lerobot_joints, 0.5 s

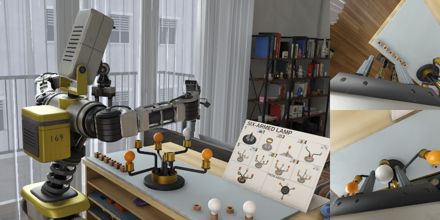R joints 97 15 -86 60 94 -99 58, 549 -91 215, -3 1 -100, -21 -98 0, 54. L joints 116 71 -96 106 -77 106 -118, 391 349 267, 0 1 -100, 43 -90 0, 60. Torso joints 441. Base. Camera -585 -1176 613, 66 73 -18, 74 -67 3
{"right_j1.pos": 97.1, "right_j2.pos": 15.2, "right_j3.pos": -86.4, "right_j4.pos": 60.1, "right_j5.pos": 94.5, "right_j6.pos": -98.9, "right_j7.pos": 57.9, "right_grip.pos": 49, "left_j1.pos": 115.8, "left_j2.pos": 70.6, "left_j3.pos": -95.7, "left_j4.pos": 105.6, "left_j5.pos": -76.8, "left_j6.pos": 105.8, "left_j7.pos": -118.1, "left_grip.pos": 55, "t1.pos": 441.0, "forward.pos": 0.0, "left.pos": 0.0, "turn_left.pos": 0.0}

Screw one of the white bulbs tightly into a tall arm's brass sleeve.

{"right_j1.pos": 96.4, "right_j2.pos": 15.1, "right_j3.pos": -85.8, "right_j4.pos": 60.3, "right_j5.pos": 93.6, "right_j6.pos": -99.0, "right_j7.pos": -5.4, "right_grip.pos": 49, "left_j1.pos": 115.5, "left_j2.pos": 70.8, "left_j3.pos": -95.8, "left_j4.pos": 105.8, "left_j5.pos": -77.0, "left_j6.pos": 105.4, "left_j7.pos": -118.1, "left_grip.pos": 55, "t1.pos": 443.7, "forward.pos": 0.0, "left.pos": -0.1, "turn_left.pos": 0.0}
